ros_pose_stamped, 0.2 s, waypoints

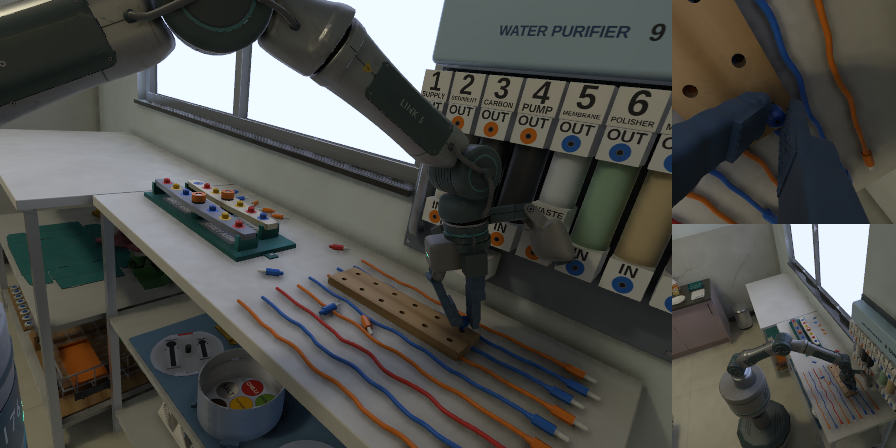R 786 -151 880, 25 -14 -96, 84 -45 29, 12. Base. Camera 292 -493 1197, 50 80 -33, 87 -48 15
pose: {position: {x: 0.7857, y: -0.1506, z: 0.8802}, orientation: {x: 0.850, y: 0.507, z: 0.075, w: 0.125}}
gripper: {position: 0.0125}
base: {forward: 0.0000, left: 0.0000, turn_left: 0.000}

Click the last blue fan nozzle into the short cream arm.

pose: {position: {x: 0.7671, y: -0.1279, z: 0.9066}, orientation: {x: 0.850, y: 0.507, z: 0.074, w: 0.125}}
gripper: {position: 0.0074}
